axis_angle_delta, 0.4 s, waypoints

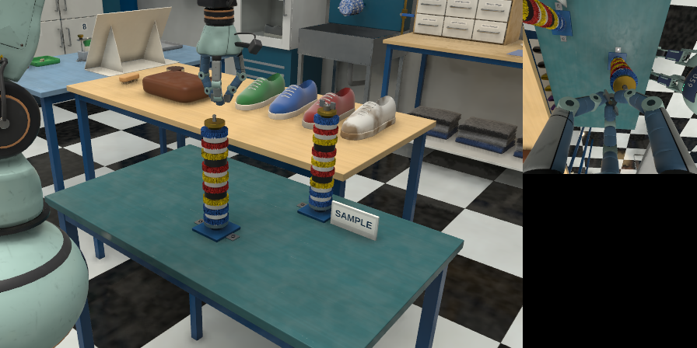R 424 -52 309, 1 0 -100, -90 43 -1, 13, tips 0 -13 146, 14 8 146, -12 8 146. Base. Camera -340 -803 612, 70 58 -41, 65 -76 2

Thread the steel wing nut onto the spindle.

position: -2.5 -0.6 -0.7; rotation: -0.09 0.17 0.98 1.6; gripper: 0.0; thumb: 0.0 0.7 -0.3; index: -1.3 -0.6 -0.7; middle: 1.3 -0.4 -0.7
